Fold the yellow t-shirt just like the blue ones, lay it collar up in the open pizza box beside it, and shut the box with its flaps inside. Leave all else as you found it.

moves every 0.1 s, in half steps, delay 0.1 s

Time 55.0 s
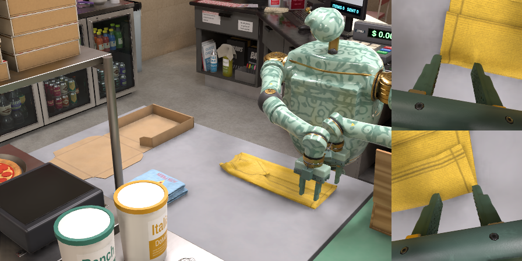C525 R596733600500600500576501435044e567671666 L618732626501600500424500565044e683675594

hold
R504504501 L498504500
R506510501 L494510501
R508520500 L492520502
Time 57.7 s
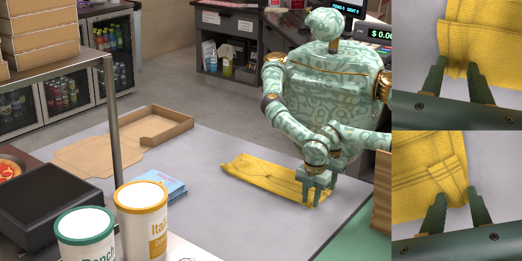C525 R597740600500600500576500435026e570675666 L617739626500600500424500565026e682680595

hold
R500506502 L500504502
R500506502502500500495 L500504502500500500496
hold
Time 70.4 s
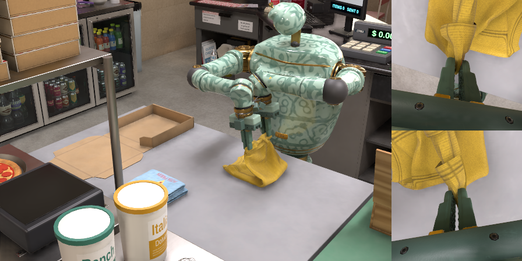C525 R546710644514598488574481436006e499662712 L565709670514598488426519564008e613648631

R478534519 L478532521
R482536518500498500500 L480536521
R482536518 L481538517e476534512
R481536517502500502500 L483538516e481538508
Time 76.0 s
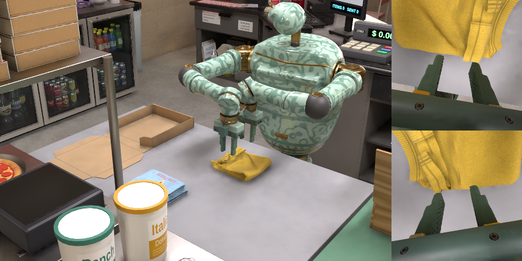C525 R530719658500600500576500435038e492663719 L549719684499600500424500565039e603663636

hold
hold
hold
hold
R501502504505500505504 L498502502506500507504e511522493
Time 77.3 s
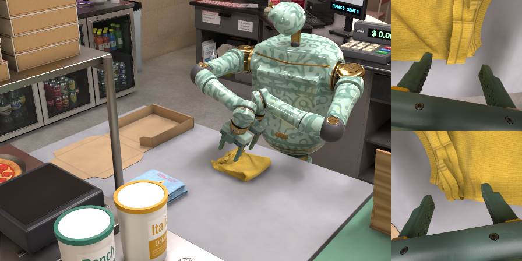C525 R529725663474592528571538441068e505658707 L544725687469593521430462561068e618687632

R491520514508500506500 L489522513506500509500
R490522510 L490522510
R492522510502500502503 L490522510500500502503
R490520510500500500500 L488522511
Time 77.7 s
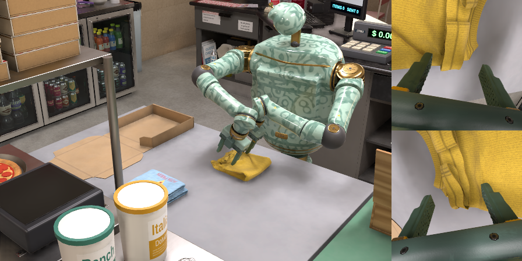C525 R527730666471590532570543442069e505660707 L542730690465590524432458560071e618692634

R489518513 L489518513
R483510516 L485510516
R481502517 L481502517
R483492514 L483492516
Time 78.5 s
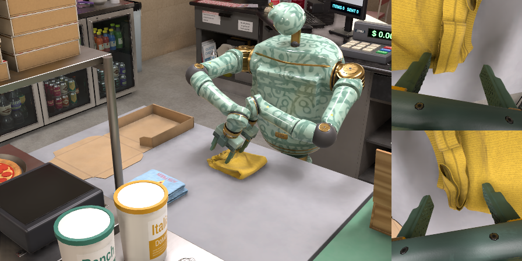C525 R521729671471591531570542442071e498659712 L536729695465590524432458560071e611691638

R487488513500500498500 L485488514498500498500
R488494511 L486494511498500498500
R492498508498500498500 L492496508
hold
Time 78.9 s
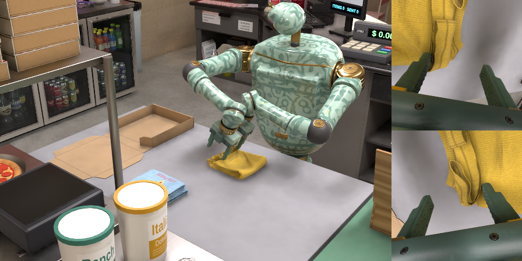C525 R518727673472591530570541442071e496658715 L533727697466591523431459560071e607689639

hold
hold
hold
R500498502
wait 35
R502500498502500502497 L502502500500500502497
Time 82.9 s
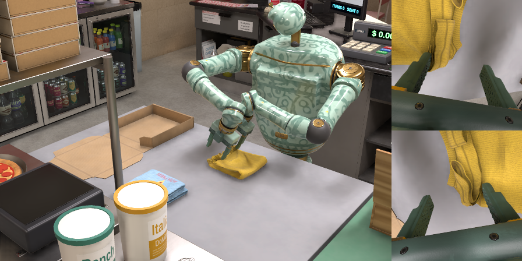C525 R518727674472591530570541441071e495658716 L533727697466591523431459560071e607689639

R505502497505500503500 L503504497503500503494
R507506494506500507495 L505506495506500507500
R509506494507500511491 L505506493508500508494
R507508494509500512500 L505508495508500510500
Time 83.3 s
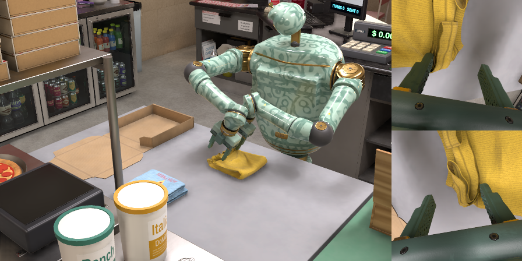C525 R519729672468588534568546443059e499658712 L534728696462589526433454559059e611693638

R505510497511500512490 L503510497511500512490
R500512502511500512500 L500512500511500514500
R497510505508500510488 L497512505509500512488e528540508
R498508502506500507500 L499510504506500507500
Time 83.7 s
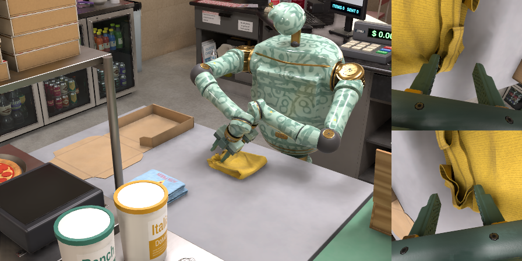C525 R520731672461583540564556447037e505659707 L534731696454583533438444555037e618700639

R504506499503500503489 L504508499502500502489
R507506494 L507508494
R509506494500498500490 L509508494500500500488
R509506494500498498490 L509506494
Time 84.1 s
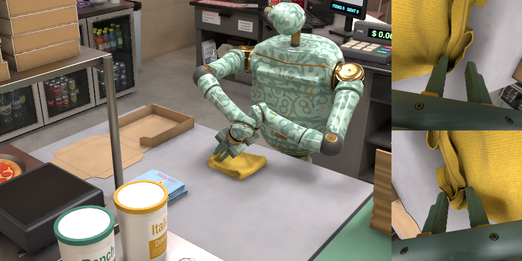C525 R521733671459581541563558448016e507660705 L535733695453582533438443554014e620702639

R507506494500500500492 L507506494500500500493
R507506494 L507506494
R507504496498500500495 L507504496500500500495
R505502497 L506502499
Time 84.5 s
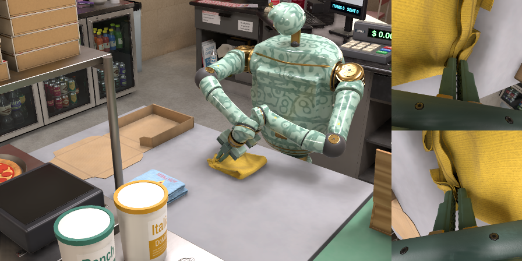C525 R522734670459582541563558448003e509661704 L536734694453582534438443554002e622703638

hold
hold
R500500500 L500500500
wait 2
R500494502497500497500 L500494502497500497500
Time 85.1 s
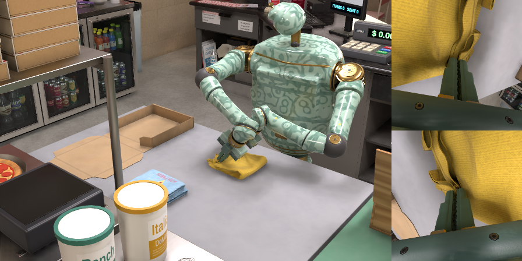C525 R522734670459582541563557448003e509661704 L536734694453582534438443554002e623703638

R498486502494500493500 L500486502494500493500
R497478503489500488500 L498478502489500488500
R495474503484500485500 L497472503486500483500
R491472504482500482500 L495472505485500479500
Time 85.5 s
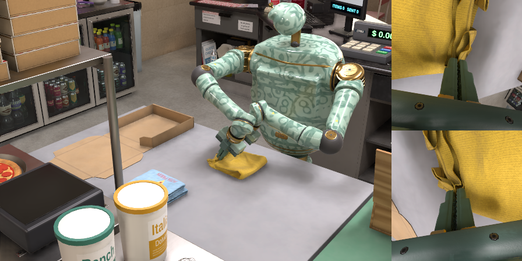C525 R522730670466588534567548444003e502659709 L536730694460588528434452558002e615696637

R489474507481500480500 L495472507483500477500
R490478508481500478500 L494474508482500475500
R488480509479500478500 L492474510482500475500
R486480509479500478500 L490478512480500476500
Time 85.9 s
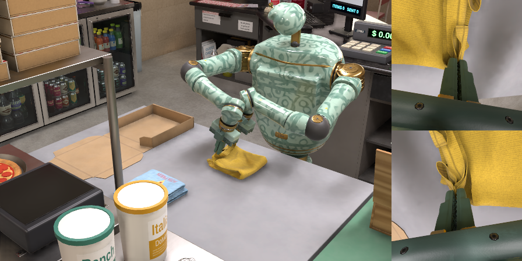C525 R519725671480596520573528438003e491659720 L535725696477596516427472563002e602682640

R484482510478500476500 L489478515480500476500
R482484510481500478500 L489482515482500475500
R482488510481500480500 L489486515483500477500
R488490509484500485500 L490488510486500485500
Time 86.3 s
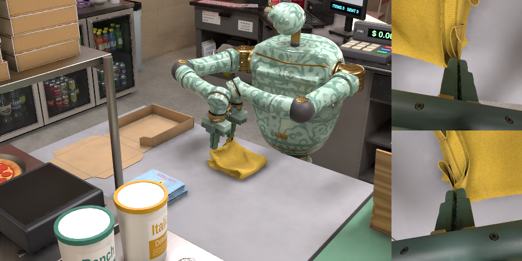C525 R515722673496600506576506435003e483662734 L532722699494600502424494565002e589669649

R491494506492500490500 L494492508492500492500
L499496504497500495500
hold
hold
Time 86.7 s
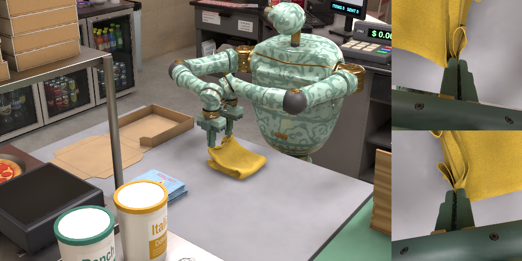C525 R514721674501600502576500435003e481664738 L531721700499600498424500565002e586666653

R500498502498500500500
hold
hold
hold
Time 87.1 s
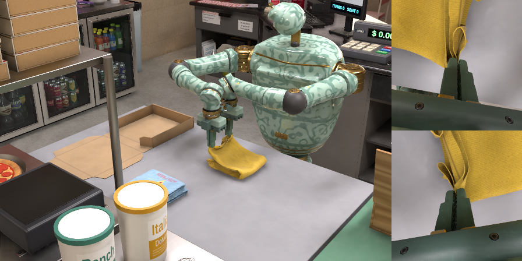C525 R514721674501600501576500435003e481664738 L531721700499600498424500565002e586666653

hold
R502500500
hold
R502500500
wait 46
R498506502497500497500 L498508500
R495516503494500491500 L494518501498500498500
R491528506489500488500 L491530504497500497500
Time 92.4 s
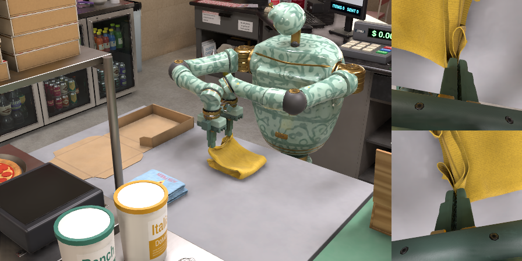C525 R514722674503600500576498435003e480666740 L531722699499600498424500565002e586667654

R489536507487500487500 L491538504497500497500e490530521
R493542504489500488500 L492542502495500497500
R496542501492500492510 L496542499495500495510
R496536501495500495503 L498536498497500497505
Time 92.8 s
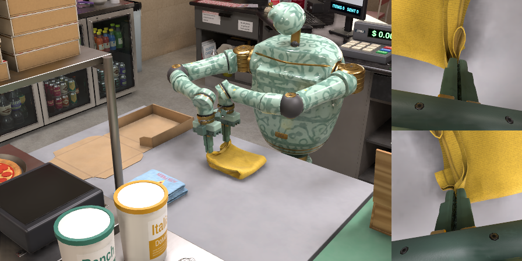C525 R512730675512599493575486436003e479674747 L529730700502600495424505565002e584673658

R496526501497500497500 L496528501498500498500
R497514503498500498507 L497514503
R495506505500500502514 L495504505502500502514
R493500506503500503500 L495500505503500503500
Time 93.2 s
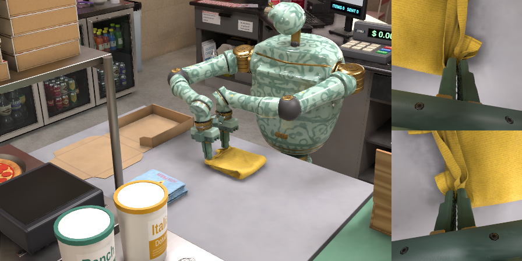C525 R511735675514599491575483436017e479676748 L528735700504600494424507565004e584675660

R493496506505500505507 L493496506505500505519
R494482508508500510500 L494482508508500510500
R495466507511500514504 L494466508511500514504
R500456500511500514500 L500458502509500512500
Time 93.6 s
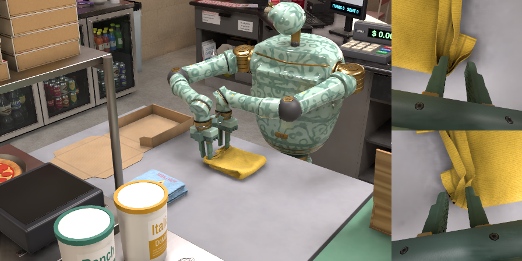C525 R509733676508600495576491435029e479673746 L526733702498600499424499565029e585675657

R507456494511500514503 L507458496508500508503
R512458489511500512500 L512460491506500507500
R515460486510500510503 L516462488506500507503
R518464482510500510500 L521464485506500507500
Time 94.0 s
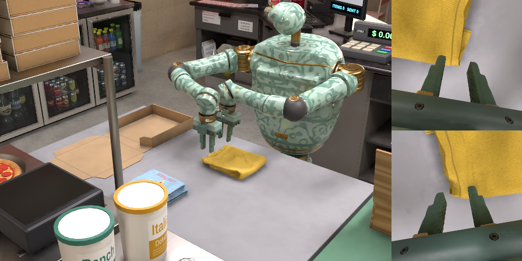C525 R511724675499600503576503435035e481664738 L528724700491600505424490565035e589671651

R522470479509500512500 L525470482505500505500e529498465
R527478475508500510500 L528480479505500505500
R529486473506500509504 L532488477505500505504
R531490473506500509500 L533492474505500505500
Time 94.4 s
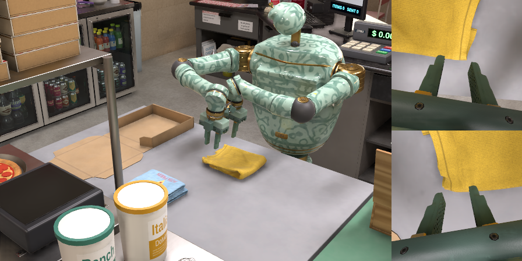C525 R515719670491599510576513436039e487659727 L533719696487599509425484564039e596671643

R533492472506500507500 L535492474505500503500
R534494470504500507500 L535494474505500503500
R535496472503500505500 L535496474505500503500
R533496472503500505500 L535498472
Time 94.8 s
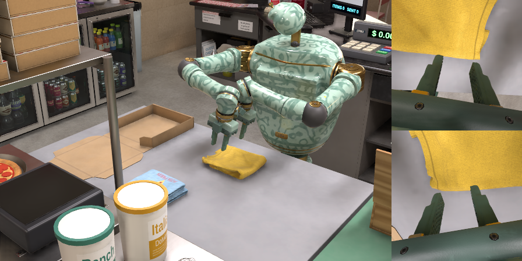C525 R522717664485598514575520437039e494656717 L540717690483598512426479564039e605672635

R532496470501500504503 L535498472502500502503e541512474
R531496473501500504500 L533498474504500501500
R529498475501500504500 L531498475
R522498481 L523498483502500502500
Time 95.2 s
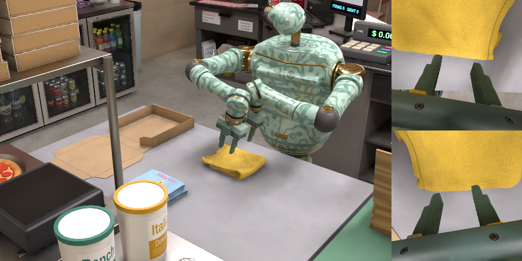C525 R529717658482597516574524437042e502655710 L548717684482597515426477563042e614674630

R516500488 L514498489
R507500494 L507500496
hold
hold
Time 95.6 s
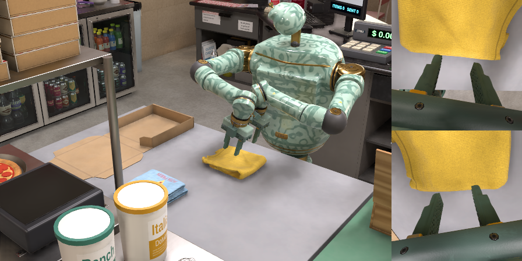C525 R532717655482597516574524437042e504655708 L550717682481597516426475563042e617675629

hold
R507498496502500502500 L507500494500500502500
R516500488503500505500 L513500487503500503500
R524502480506500507500 L524502478506500507500
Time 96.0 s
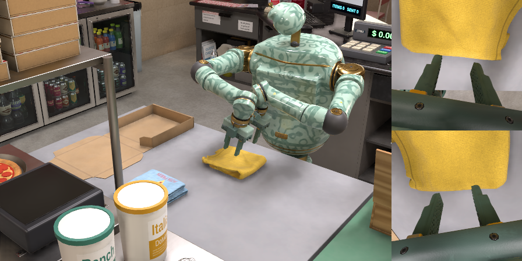C525 R533717654481597517573526437042e506655706 L552717681480597516426474563042e619676628

R529504475506500509497 L529504475508500508497
R531508475507500511500 L531508473508500508500
R531510475507500511500 L531510475508500508500
R529514475508500508500 L529514475506500509500e562536494
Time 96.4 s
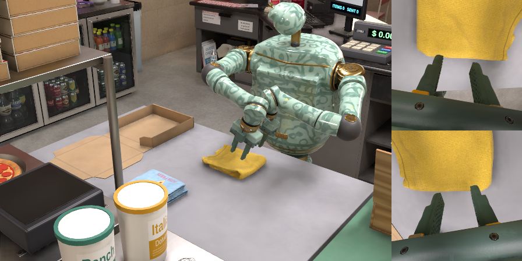C525 R539719649474594522571534439039e518656699 L558719675474594522428466561039e632681625

R530518477508500508500 L529518475506500509500
R526524478506500509500 L526524478506500507500
R523528483504500507496 L522528481505500505496
R512536489 L514536489505502503500
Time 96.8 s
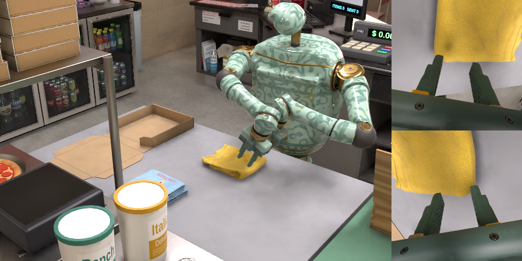C525 R545724644469591527569542441035e532661694 L563724670469591526430459559035e644688625

R505542495500498502500 L505540497
R500542500 L500542500
R498540502500500500497 L498540502500498500497
R498536502 L499536504
